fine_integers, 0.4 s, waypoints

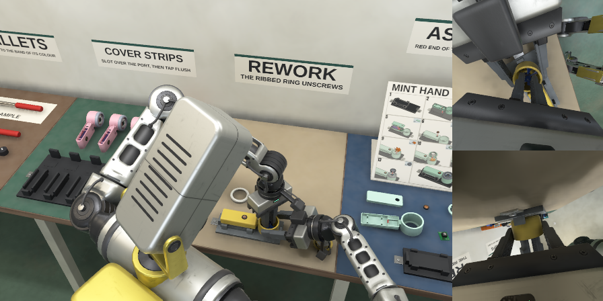R 393 -19 37, -23 90 -36, -97 -25 -1, 56. L 391 -15 49, -1 0 -100, -96 28 1, 13. Base. Camera -225 -417 1004, 55 48 -69, 63 -78 -4
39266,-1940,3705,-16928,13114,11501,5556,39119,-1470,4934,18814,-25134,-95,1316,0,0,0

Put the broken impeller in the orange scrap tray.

39241,-2017,3221,-16989,13197,11445,4759,39118,-1569,7882,18817,-25111,-58,803,-17,-2,1
